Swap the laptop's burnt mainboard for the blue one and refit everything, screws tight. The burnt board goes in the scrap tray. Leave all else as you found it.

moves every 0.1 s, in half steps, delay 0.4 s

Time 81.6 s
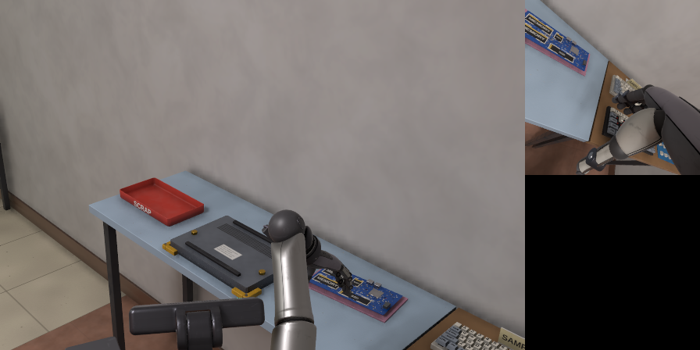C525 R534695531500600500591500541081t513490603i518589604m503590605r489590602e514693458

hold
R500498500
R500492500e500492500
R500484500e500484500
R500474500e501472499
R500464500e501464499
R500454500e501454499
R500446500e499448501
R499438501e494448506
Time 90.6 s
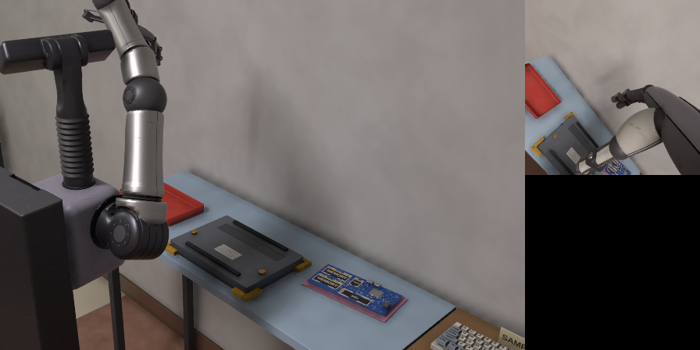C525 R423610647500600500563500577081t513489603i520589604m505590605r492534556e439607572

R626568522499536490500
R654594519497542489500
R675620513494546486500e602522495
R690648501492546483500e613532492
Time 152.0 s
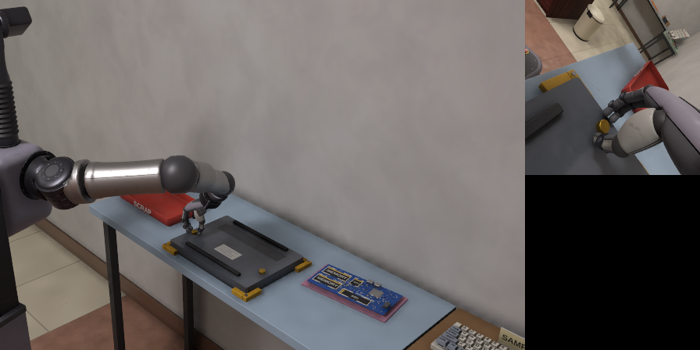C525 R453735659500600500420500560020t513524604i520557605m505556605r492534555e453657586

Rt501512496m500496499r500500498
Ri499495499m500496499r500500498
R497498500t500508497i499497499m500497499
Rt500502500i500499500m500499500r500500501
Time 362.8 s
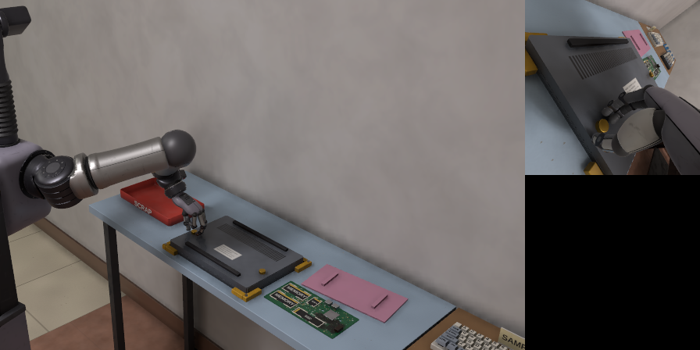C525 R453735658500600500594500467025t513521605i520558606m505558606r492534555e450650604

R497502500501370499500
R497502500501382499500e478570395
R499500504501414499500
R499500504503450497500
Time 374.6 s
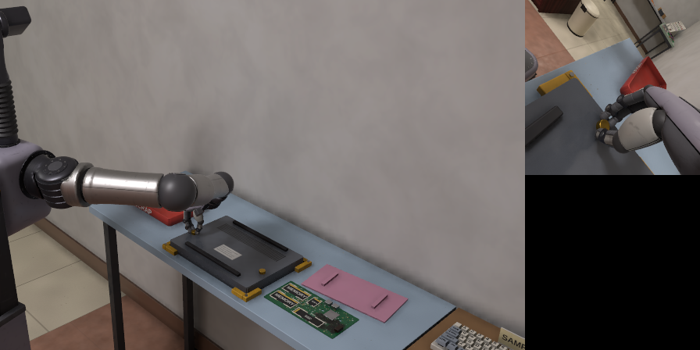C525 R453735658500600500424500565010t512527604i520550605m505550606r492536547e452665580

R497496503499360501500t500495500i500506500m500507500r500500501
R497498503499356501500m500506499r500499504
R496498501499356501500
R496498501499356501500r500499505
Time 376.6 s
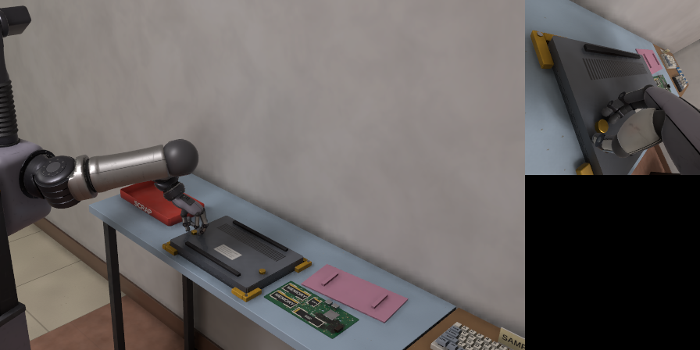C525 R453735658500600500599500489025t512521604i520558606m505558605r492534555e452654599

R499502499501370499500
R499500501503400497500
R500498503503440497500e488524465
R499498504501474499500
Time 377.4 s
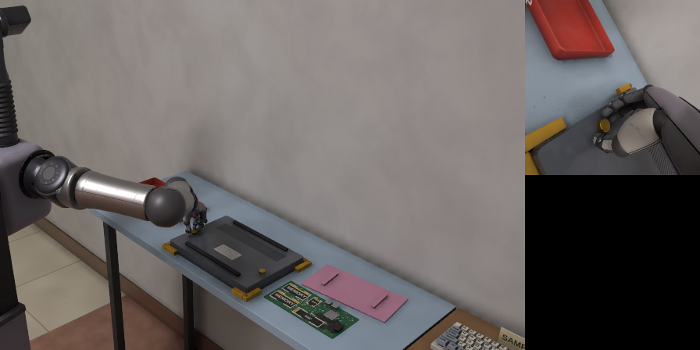C525 R453735658500600500541500591025t512521604i520558606m505558605r492534555e448666566

R500502500500504500500
R499502501500508500500i500493500m500495500
R497500500500508500500t500504500i500493500m500495500
R497500500500510500500t500504500i500499499m500495500
R497500500500514500500m500499500
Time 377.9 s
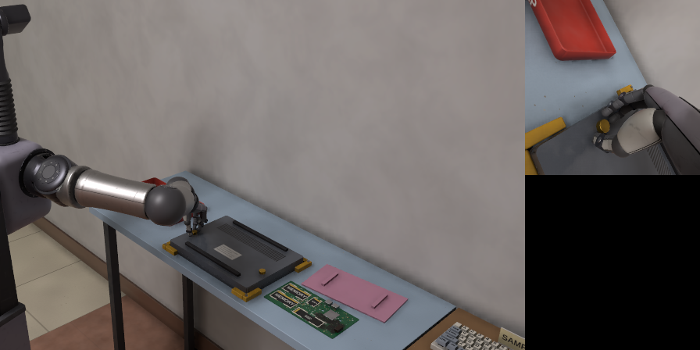C525 R453735658500600500541500591020t512523604i520555606m505556605r492534555e448666566

R499500499499544499500t501503499i499495498m500498498
R497500500499578499500t501509497i499491498m500494497r500500498e519462560
R499500501500610500500t502514495i498488497m500490496
R499500501500628500500t502514495i498488496r500500497
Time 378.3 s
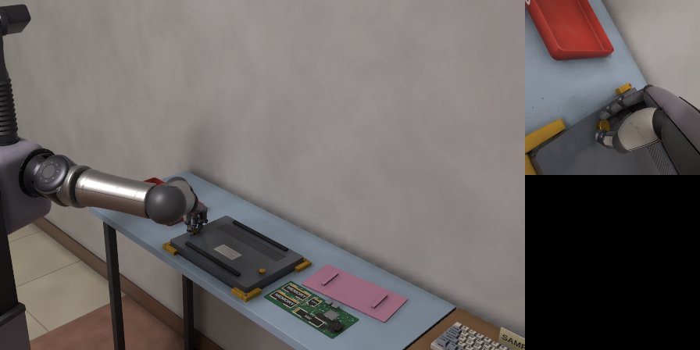C525 R453735658500600500545500589012t512526605i520551606m505551606r492534555e448665567

R499500501501638499500
R499500501500642497500r500500498
R499500501500644497500t503515495i497491497r500500498e496488633
R497498500500644497500r500500498
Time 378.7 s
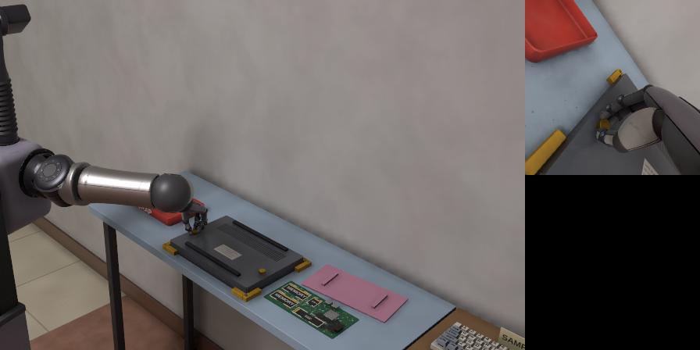C525 R453735658499600499579501561010t512528604i521549606m505551605r492534553e451658580

R496498501501644499500
R496500501500642500500t503516494r500500498
R496500501500642500500
R496500501500642500500
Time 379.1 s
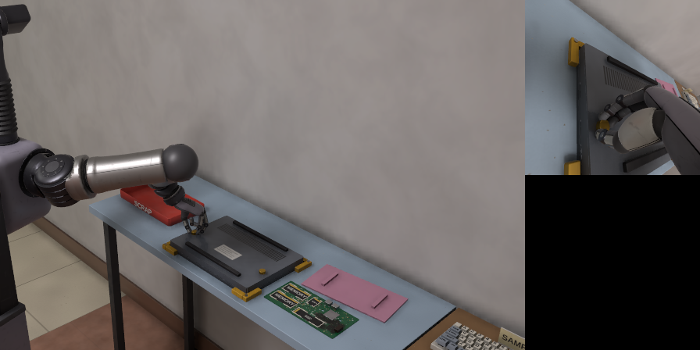C525 R453735658500600500599500485009t512527604i521548605m505550605r492534551e452654602

R497500500500642500500r500501499
R497500500500642500500
R497500500500642500500
R499500501500644500500
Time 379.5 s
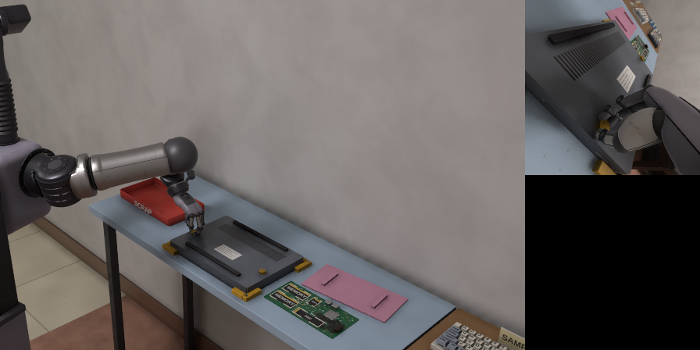C525 R453735658500600500556500417009t512527604i520548606m505550605r492534549e449657614

R499500501501644499500r500501499e513530470
R499500501501644499500
R499500501501644499500
R499500501501644499500
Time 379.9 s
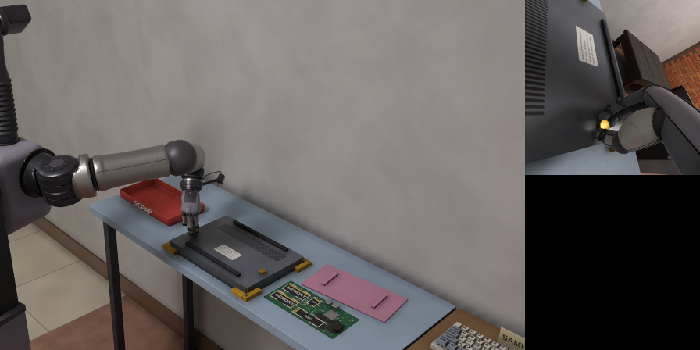C525 R453735658500600499478499402009t512528604i520548606m505550605r492535548e449661616

R499500501501644499500
R500500500501644499500e512510381
R500500500503644500500
R500500500503644500500
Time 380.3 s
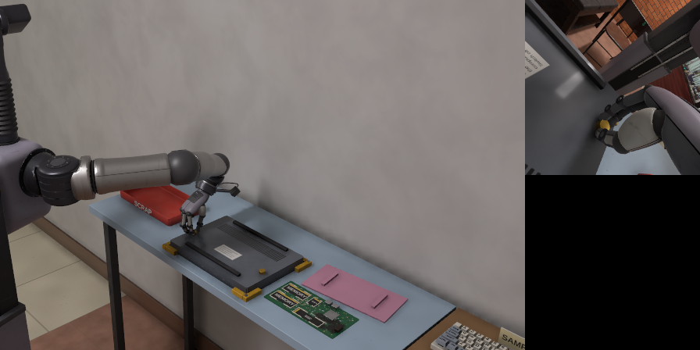C525 R453735658500600499414500449009t512528604i520548606m505550605r492536547e452664607

R499498501503614500500
R499498501503570500500
hold
R499498501501510499500
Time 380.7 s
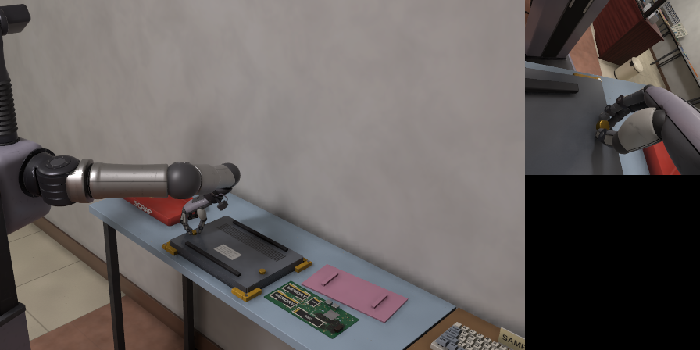C525 R453735658500600499404500528009t512527604i520548606m505550605r492536547e453666588

Rt504510497i499494498m500494497
Rt504511497
hold
Rt502508498i499496499m499496498
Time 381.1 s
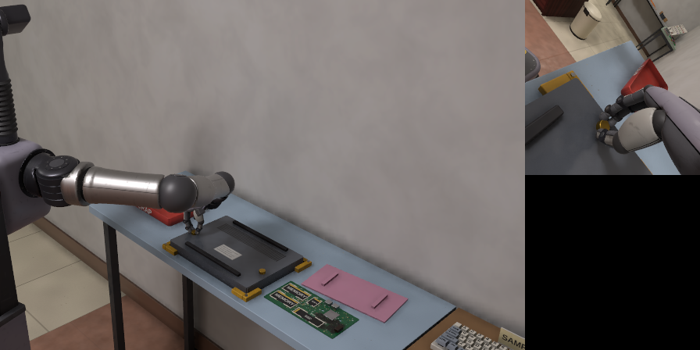C525 R453735658499600500423500564009t512527604i520548606m505550605r492536547e452666580

R499498499500496500500t500502500i499499500m500499500
R500496500500484500500t500499500i500501500m500501500
R500496500499442499500t500498500i500502500m500502500
R499496501499398499500t500497499i500503499m500503499
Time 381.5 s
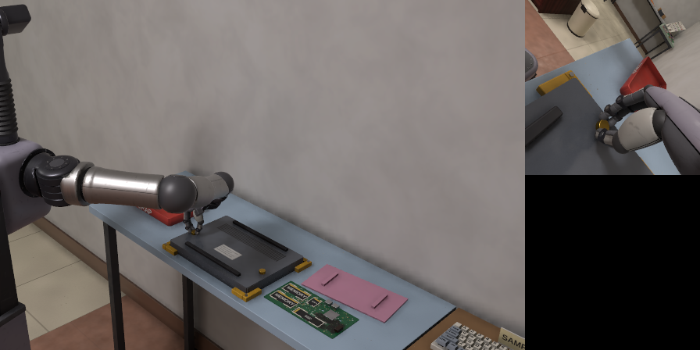C525 R453735658500600500424500565010t513527604i521548606m506550605r492536547e452666580

R499496501500366500500t500496500i500505500m500504500
R497496503499352501500t500496500i500509499m500506500r500499504
R497496503499350501500i499506500
R497496503499348501500m500502500r500500505
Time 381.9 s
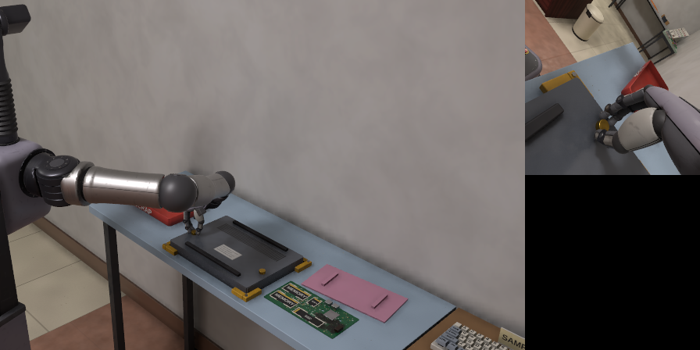C525 R453735658501600500414501551014t513525604i521551606m505553606r492536547e453665586

R496498501500348500500i499500500r500499505
R497498500500348500500
R497498500500350500500
R497496500500350500500r500500501e491484528
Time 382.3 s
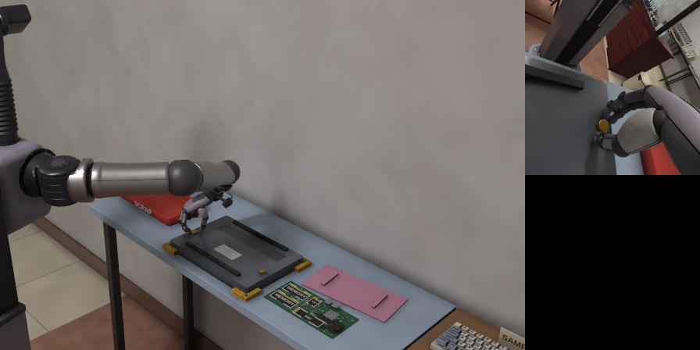C525 R453735658500600500404500471025t512521604i521559605m505558605r492535551e452665606

R497498500497350500500
R496498501499348499500
R497498500499348499500
R497498500500350500500
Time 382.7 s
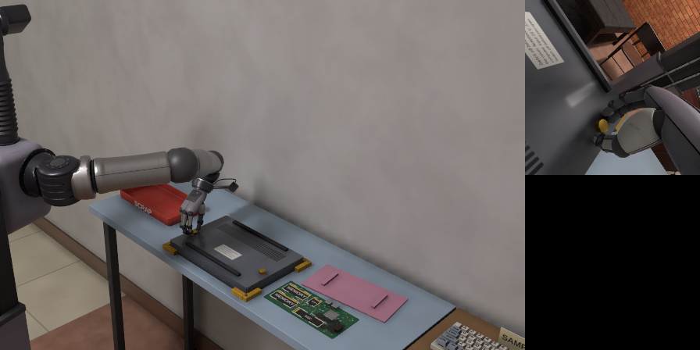C525 R453735659500600500461501408025t512521604i520558605m505558605r492534555e450662615

R496498499499350501500
R496498499499350501500e515484424
R496498499500348500500
R497498500500348500500
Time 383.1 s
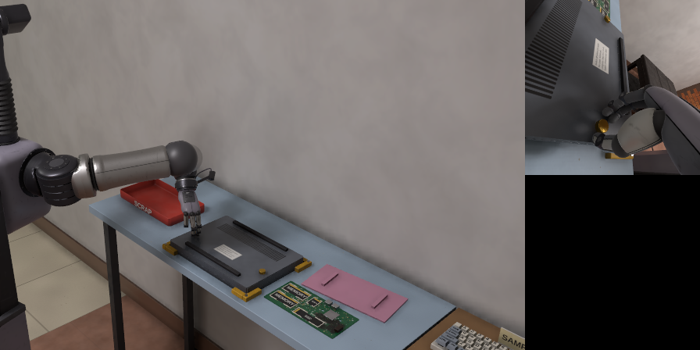C525 R453735659500600500545500411025t512521604i520558605m505558605r492534555e450658613

R497500500500348500500
R497500500500350500500
R496502499500352500500e483552349
R497500500501360499500
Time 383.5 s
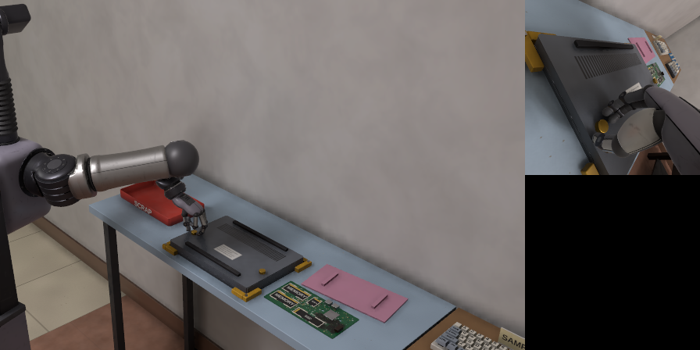C525 R453735658499600500597501476025t512521604i520558605m505558605r492534555e452655598

R499500501503400497500
hold
hold
hold
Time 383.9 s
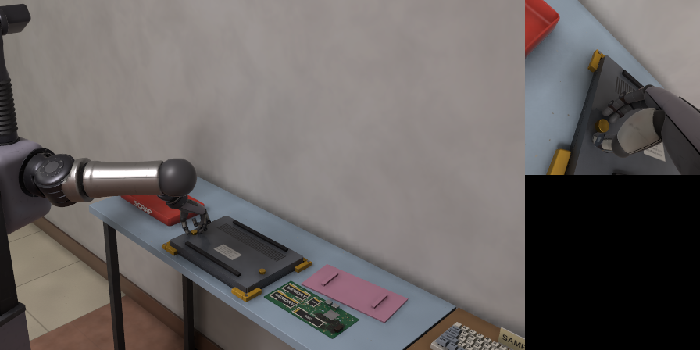C525 R453735658499600499581502558025t512521604i520558605m505558605r492534555e451661575

R499498501500498500500
R499498499
hold
hold
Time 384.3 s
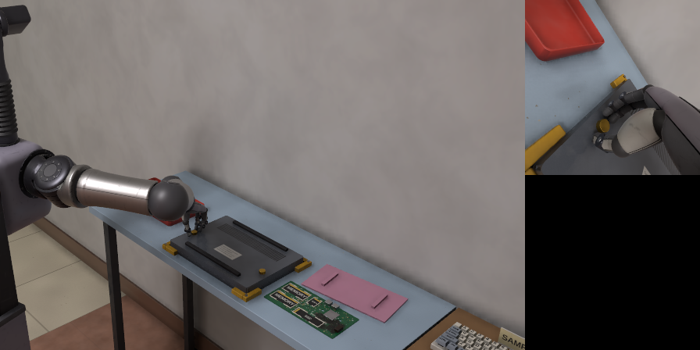C525 R453735658500600500558500582025t512521604i520558605m505558605r492534555e449665569

hold
R499500501500504500500t500504500i500495500m500495500
R497500503500508500500
R497500503500510500500t500504500i500495500m500495500
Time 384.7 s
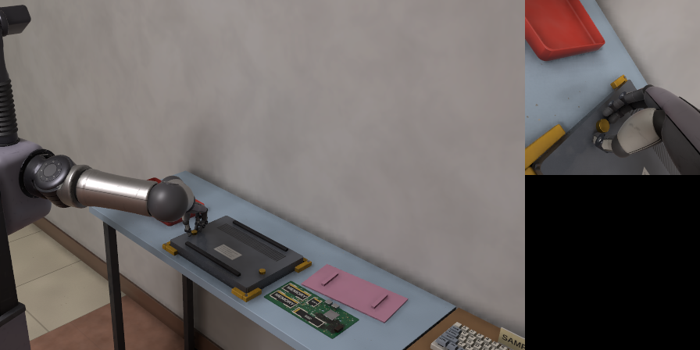C525 R453735658500600500557500582025t512521604i520558605m505558605r492534555e449665568

R499500501500510500500t500503500i500495500m500494500
R499500501499508499500t500503500i500495500m500494500
R499500499499514499500t500503501i500494500m500500499
R497500500500538500500t500499500m500501499
R497500500500568500500t501506498i499497499m500494498
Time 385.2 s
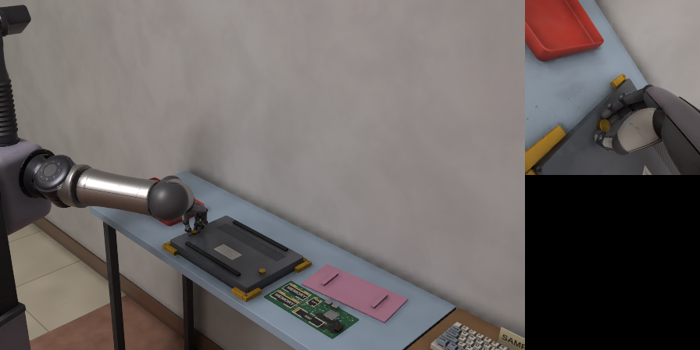C525 R453735658500600500560500580016t513525604i520553605m505553606r492534555e449664570

R497500500500592500500t501513495i498493497m499489497r500500498
R497500500500602500500t502519493i498490495m499488495
R497500500500604500500i498490496r500500497
R497500500500604500500t502517494
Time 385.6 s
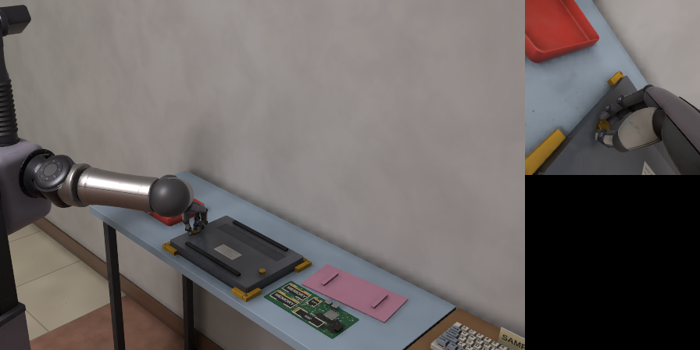C525 R453735658500600500570500571013t513526605i521550606m506553605r492534555e450662574

R497500500499604499500r500500498
R497500500499606499500r500500498
R497500500500606500500i498492497r500500498e491506582
R496500501501604499500
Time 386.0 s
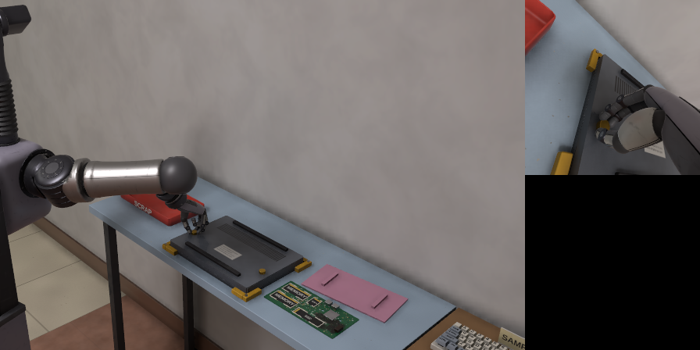C525 R453735659500600500598500522009t513528604i521549605m505550605r492534553e452655592

R494500500501604499500r500500498
R494500500500602500500
R494500500500590500500
R494500500500576500500m499488495r500501498
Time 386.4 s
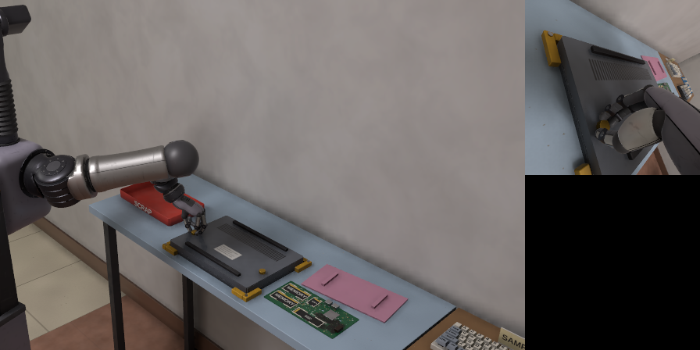C525 R453735659500600500593500462009t512528604i520548605m505551605r492534550e451655606

R496500499500566500500
R496500499500560500500
R496498499500482500500
Rt507516494m500487494r499501500
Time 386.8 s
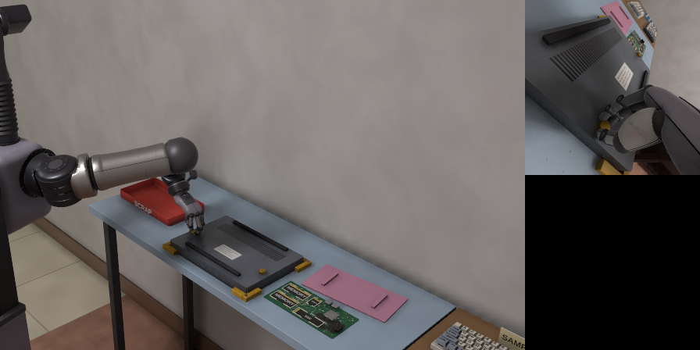C525 R453735659500600499559499419009t510529604i520548605m505551605r492534549e449657614

hold
hold
hold
R499498501503518500500t503515494i497490496m500488494
